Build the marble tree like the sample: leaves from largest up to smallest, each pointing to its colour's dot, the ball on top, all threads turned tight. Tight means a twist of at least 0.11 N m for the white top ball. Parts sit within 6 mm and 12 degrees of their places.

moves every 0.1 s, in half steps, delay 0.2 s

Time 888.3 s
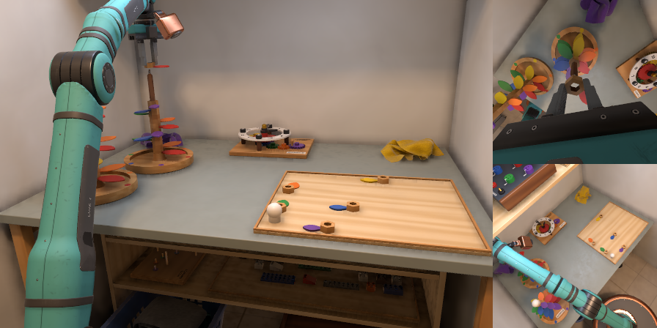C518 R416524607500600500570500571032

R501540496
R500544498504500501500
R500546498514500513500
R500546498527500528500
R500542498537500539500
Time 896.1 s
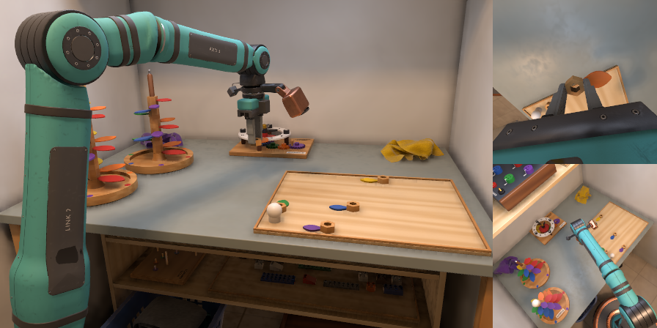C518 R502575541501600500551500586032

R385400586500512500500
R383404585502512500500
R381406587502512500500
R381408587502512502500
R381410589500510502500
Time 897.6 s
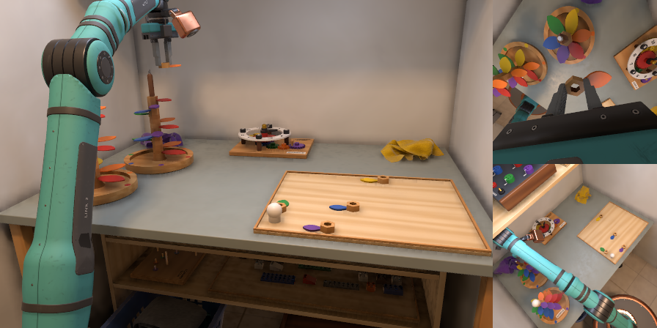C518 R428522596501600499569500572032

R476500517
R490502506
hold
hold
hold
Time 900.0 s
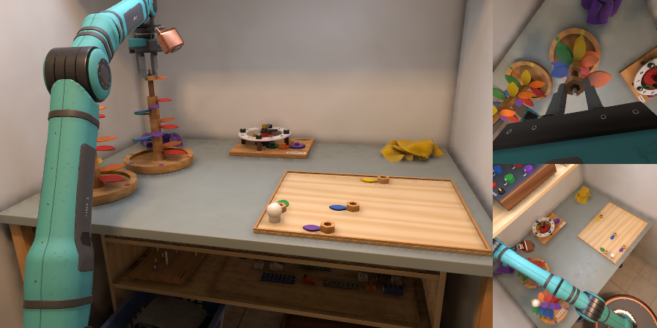C518 R415535608498600502570500571032

R500538498544502542500
R500538498542502542500
R500530498531502529500
R502522498517500516510
hold
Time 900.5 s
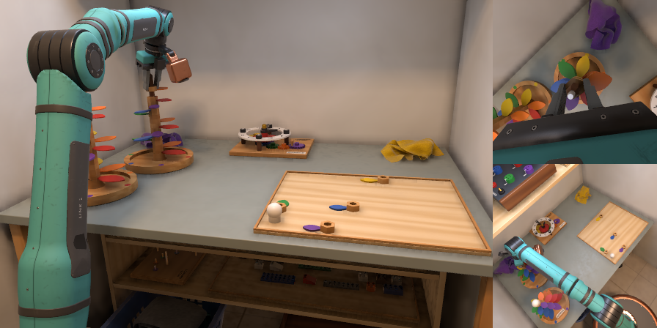C518 R414544608471591528570500571032

hold
hold
hold
hold
R516492481
R537486463
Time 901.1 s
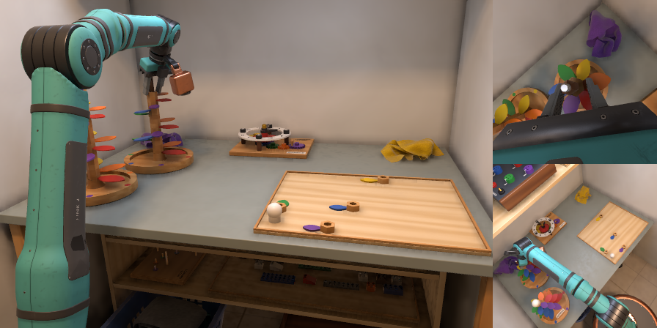C518 R415547608465587535570500571042

R570488443500498500500
R598496433498494498500
R625510431495490495500
R642522430493486492500
R650530432493482492500
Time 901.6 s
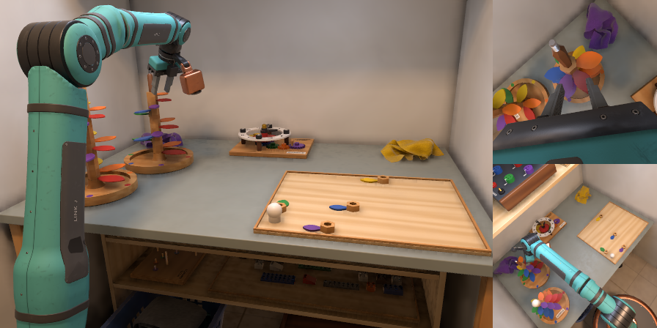C518 R426546599465587534569500573042

R654536433491480492500
R656538433492478490500
R655538435492476488500
R655538435493474486500
R655540437491472486500
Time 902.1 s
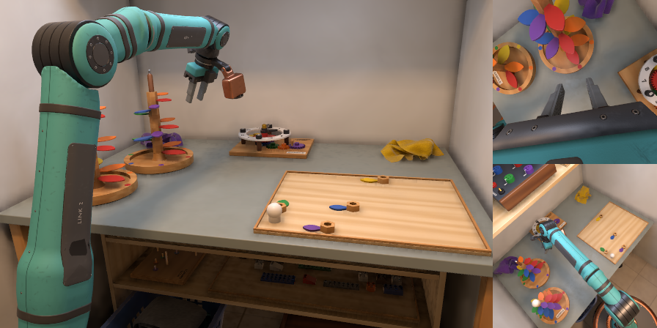C518 R458553586465590525559500581042

R655542437491472486500
R655544437491470484500
R655544437493470484500
R656544440494468482500
R656544440494468482500
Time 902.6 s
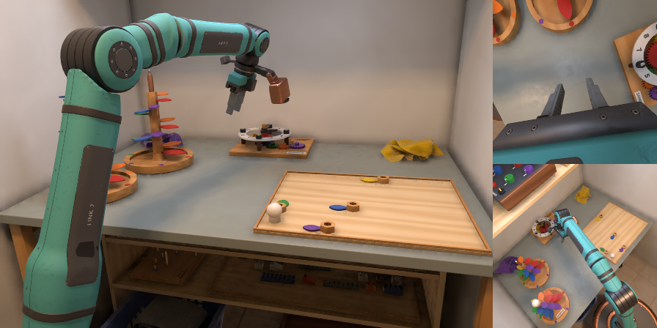C518 R490562573470594514541500591042

R656546442494468482500
R656544442496470483500
R656546442496470483500
R656546442498470481500
R657548444498470481500
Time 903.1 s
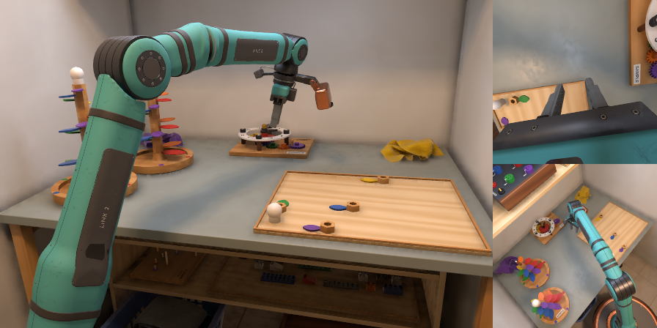C518 R522571561479598505520500598042

R655548444498472483500
R657550446499472484500
R655552446499474484500
R655552446501474484500
R653554445501478486500
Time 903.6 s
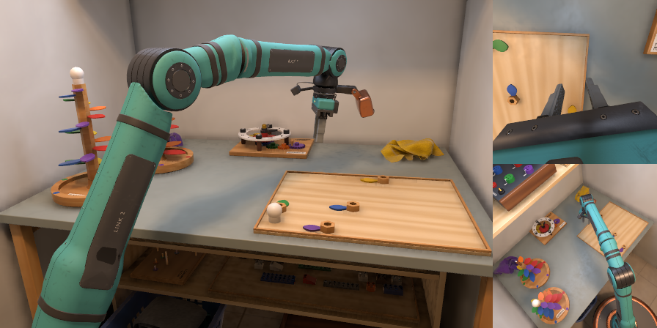C518 R555582549489599500499499600042

R650556449501478488500
R641556453500482490500
R626554458500484490500
R600550464
R571542472501494496500
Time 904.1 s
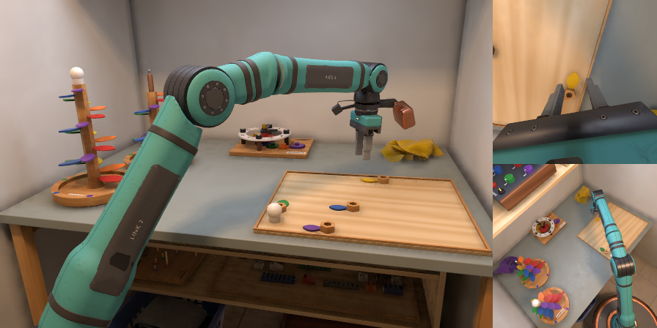C518 R586594539497600500483500599042

R542528485
R520518492
hold
hold
hold
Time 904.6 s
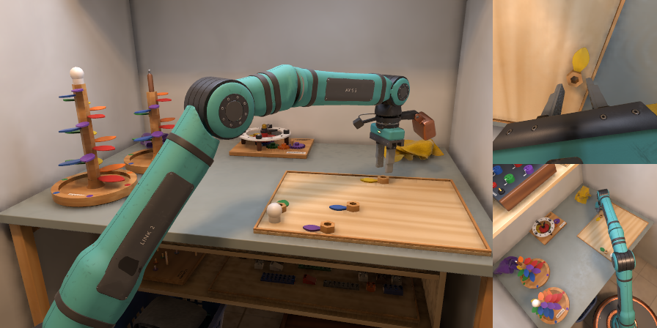C518 R599601535499600500480500598042

hold
hold
R496496501
R494496501
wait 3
R498518500
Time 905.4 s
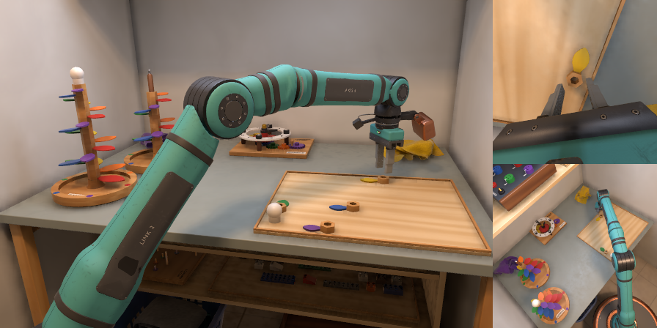C518 R598601535500600500480500598042

R498536500500504498500
R498546500
R498536498
R497518497
R498506498500500500488
hold
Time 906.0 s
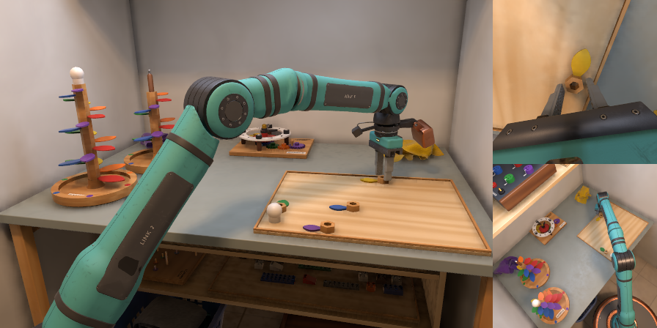C518 R598608535500600500481500598042

R498496500
hold
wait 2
R489474502
R476452507
R449424518500502500500
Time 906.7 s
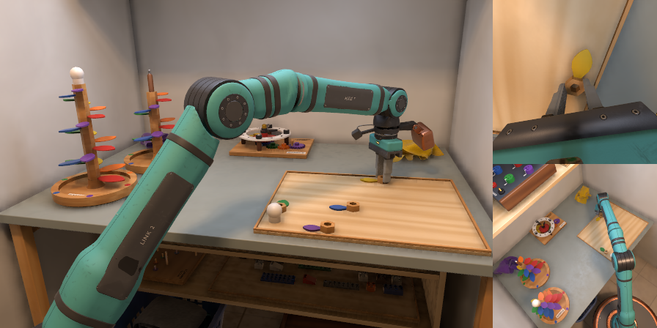C518 R598609535500600500481500598032

R424410529500506500500
R399404540500510500500
R384402546500514500500
R374404551500516500500
R368408551500518500500
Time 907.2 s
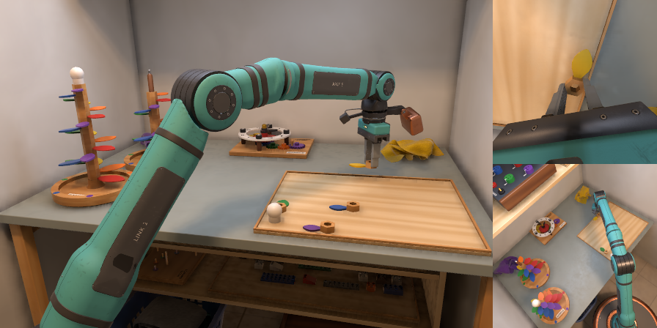C518 R588596539500600500484500599032

R366414553500520500500
R364416552500522500500
R363418554500522500500
R363420554500524500500
R361422554500524500500
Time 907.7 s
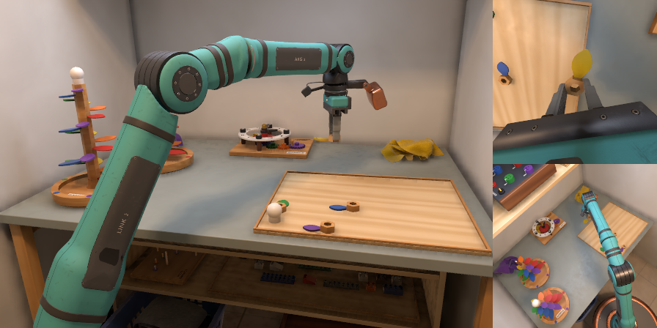C518 R561578550501600500497500600032

R361422554500526500500
R359424556500526502500
R359426556502526502500
R357430555502528502500
R357430555500528500500
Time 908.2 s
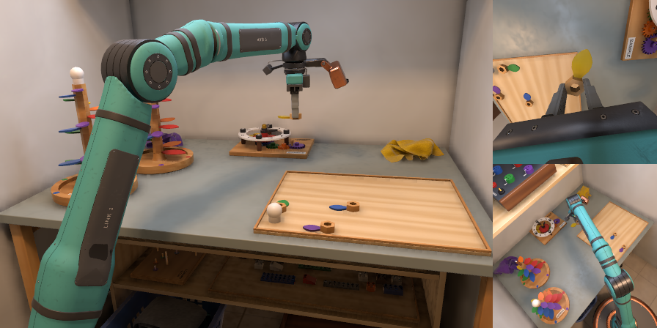C518 R533562562501600500515500599032

R357430555500528500500
R357432557500528500500
R357432557502528502500
R355434557500526502500
R357436557500526502500
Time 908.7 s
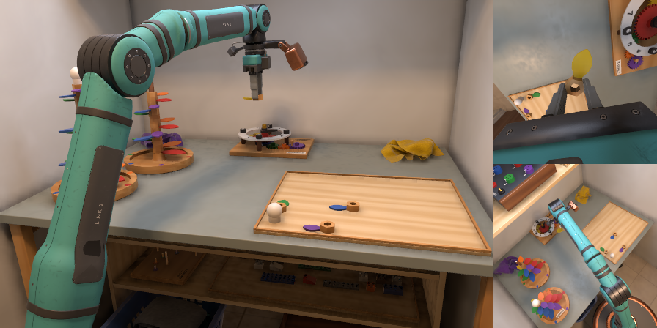C518 R504548574501600500535500594032

R355438557500524500500
R355440557502524500500
R352440558502524500500
R352444558500524502500
R352446558500522502500
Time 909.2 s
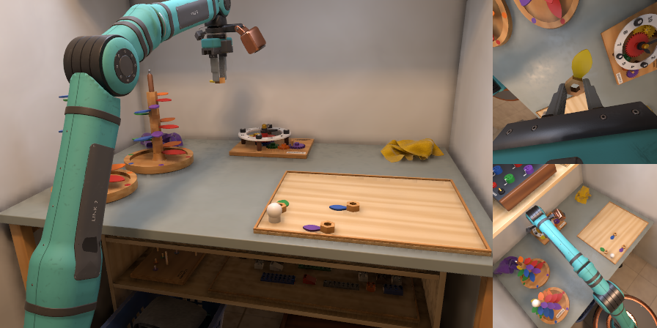C518 R474535586501600500552500585032

R352452560500520502500
R352454558500518502500
R359462556500516502500
R373470550500512502500
R395482541502508502500
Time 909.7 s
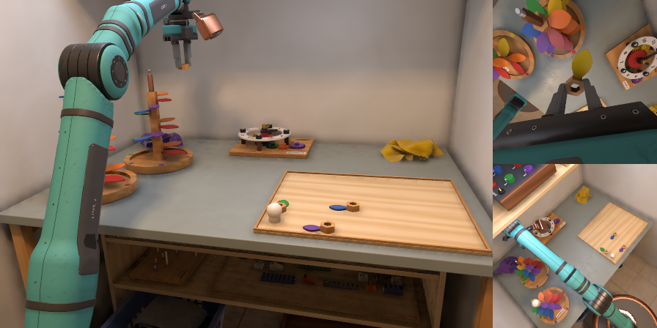C518 R443524598501600499565500576032

R420492530502506500500
R449500518
R472500508
R489500504500500502500
hold
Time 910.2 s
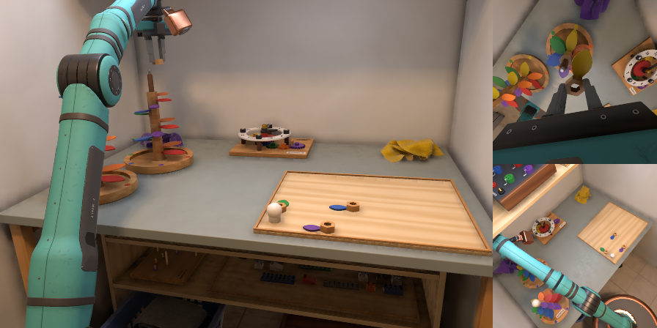C518 R422521607501600500570500571032

hold
hold
hold
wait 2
R503498495
hold
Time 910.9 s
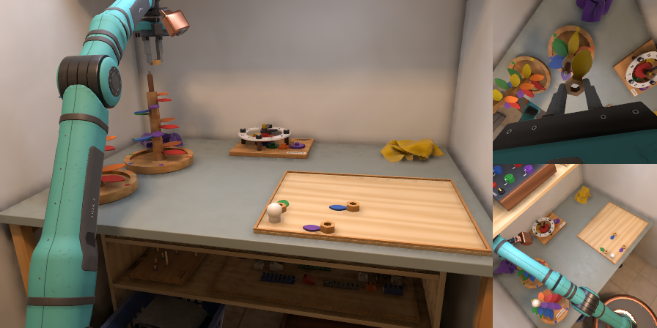C518 R421521607500600499570500571032

R503498495
hold
hold
R476508499
R457518499502500498500
R455530499
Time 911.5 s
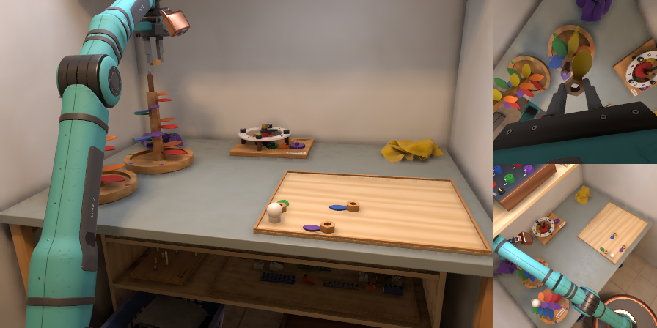C518 R421521607500600499570500571032

R474536498
R493538496
R500540498
R500540498
R501544496
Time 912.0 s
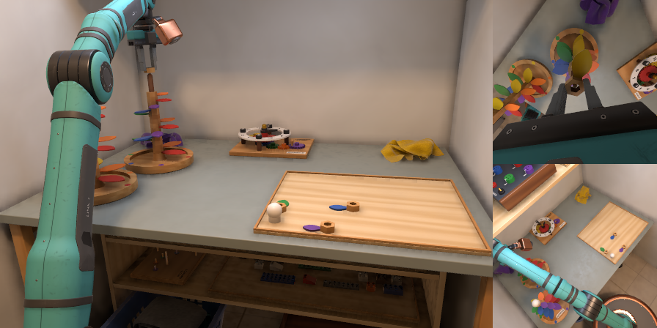C518 R415529607501600500570499571032

R500552498
R501558496
R500554498
R501542496
R501526496
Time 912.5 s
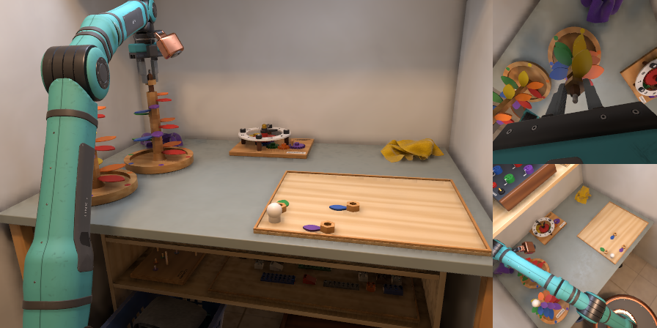C518 R415539607501600500570499571032

R501512496500500500510
R502504498
hold
hold
R500498498
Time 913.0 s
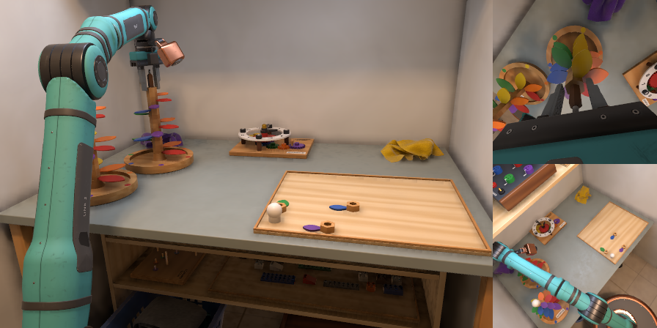C518 R415544607501600500570499571042

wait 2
R516488483
R534482464
R559482435500496502500
R578492415500490502500
R592510397500480500500
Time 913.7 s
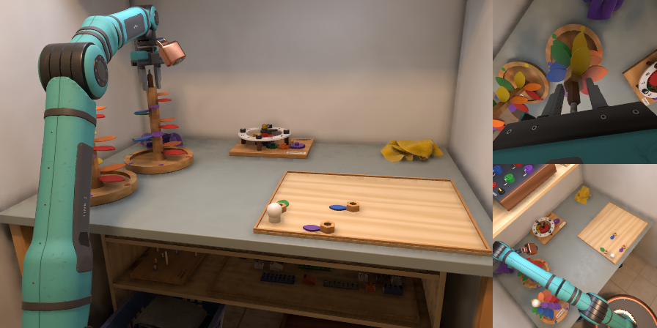C518 R417544606501600500570499571042

R600524389500472500500
R601536383500466500500
R601542381500462500500
R601546381500458498500
R599548382500454498500
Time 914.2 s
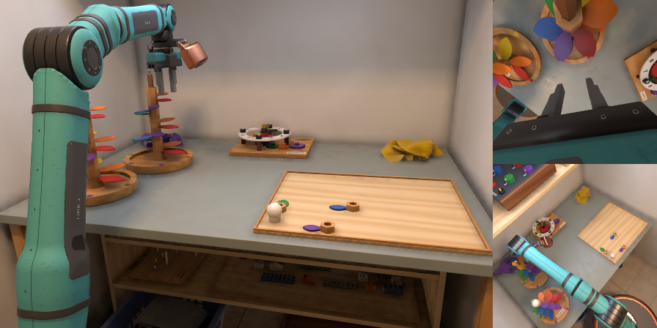C518 R435546586500600500559500581042

R599550382500452498500
R599552382500448500500
R599554382500448498500
R599554384500446498500
R597554384500446498500
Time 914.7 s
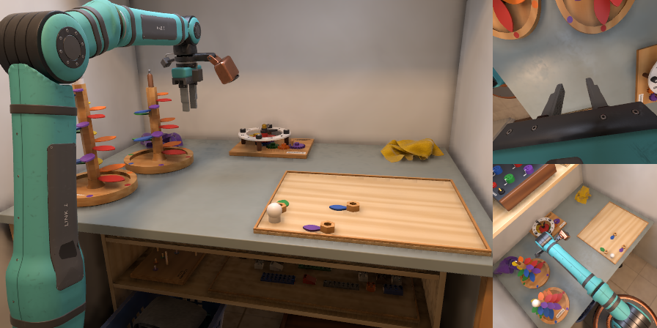C518 R456557562499600500530500595042

R597556384498444498500
R597556384498444498500
R595558383498444498500
R594558385500446500500
R594560385500448500500
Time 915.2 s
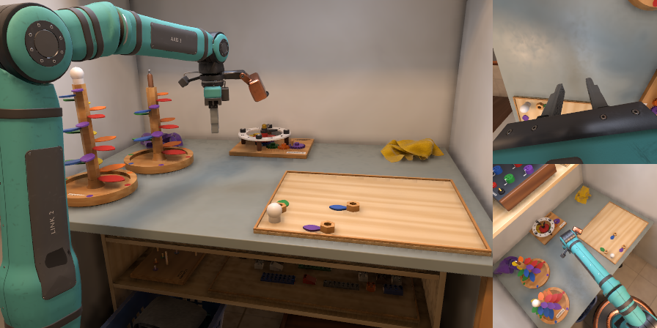C518 R477569538499600500490500600042

R594562387500450498500
R594564387500454498500
R594566387500456498500
R592568389498460498500
R586568398498466498500
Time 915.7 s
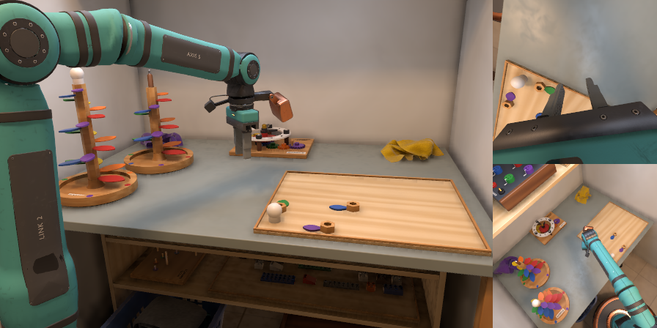C518 R497582514499600501454499589042

R575566408498472498500
R558558429500480500500
R542550448500488500500
R523532470
R511520486
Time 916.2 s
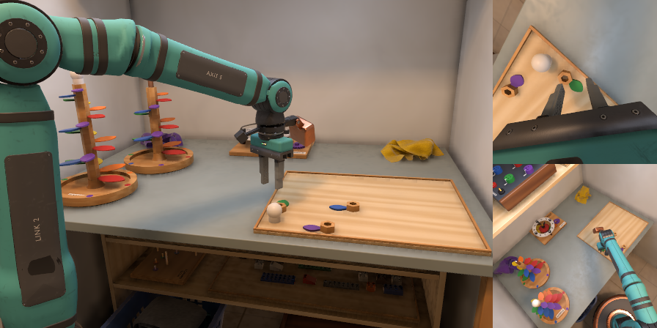C518 R514596494499600500434499576042

hold
hold
hold
hold
hold
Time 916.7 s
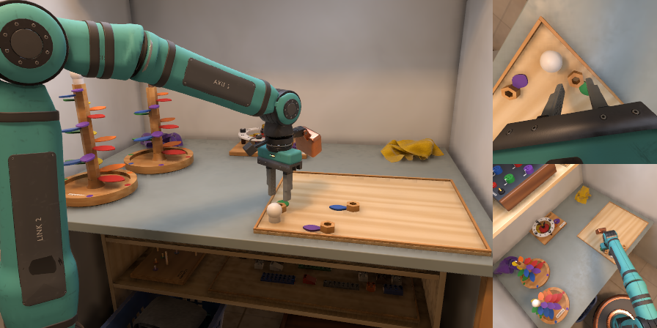C518 R517601490499600500433499574042

hold
R496496499
hold
hold
R496498499
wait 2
R498518500500498498500
R498538502
R498546502
